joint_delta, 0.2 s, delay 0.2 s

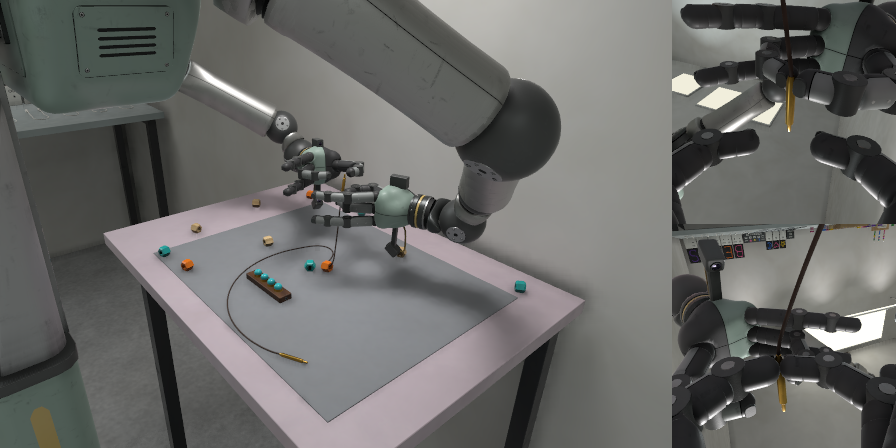R joints 51 37 -88 71 -37 67 -70, 436 -35 143, -33 94 -1, -94 -33 1, 0, tips 0 -12 129, 23 80 144, 0 5 131, -23 77 145. L joints 47 32 -82 72 -31 67 -63, 442 -26 178, -31 -94 14, 95 -32 -1, 32, tips 0 26 129, 23 -101 130, 0 -23 130, -23 -101 130. Torso joints 890. Base. Camera -137 -668 487, 60 67 -43, 75 -66 2

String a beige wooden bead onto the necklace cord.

R497498507507501491505500t500505498i500498501m500492496r500500500 L613617386628496365375502t500500500i500499499m500498500r500499500 B500500500
